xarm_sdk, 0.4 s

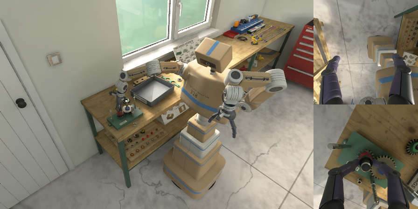R 493 -461 119, 10 -18 -98, -87 -49 0, 26, tips 0 -22 145, 0 21 146. L 329 282 366, 0 0 -100, 0 -100 0, 126, tips 0 75 146, 0 -74 147. Base. Camera 1066 547 1151, -52 -54 -66, -72 69 0
right.set_servo_cartesian([493.5, -460.8, 118.5, -180.0, -12.0, -60.9])
right.set_gripper_position(178)
right.move_thumb(0.0, -21.6, 145.4)
right.move_index(0.0, 21.3, 146.1)
left.set_servo_cartesian([328.8, 281.8, 366.2, 179.9, 0.1, 0.0])
left.set_gripper_position(850)
left.move_thumb(0.0, 74.6, 146.0)
left.move_index(0.0, -74.1, 146.5)
base.move(0.0, 0.0, 0.0)

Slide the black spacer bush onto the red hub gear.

right.set_servo_cartesian([492.9, -460.5, 95.7, -180.0, -12.1, -60.9])
right.set_gripper_position(78)
right.move_thumb(0.0, -9.4, 141.5)
right.move_index(0.0, 2.9, 139.6)
left.set_servo_cartesian([328.7, 281.8, 366.2, 179.9, 0.2, 0.0])
base.move(0.1, 0.0, 0.0)
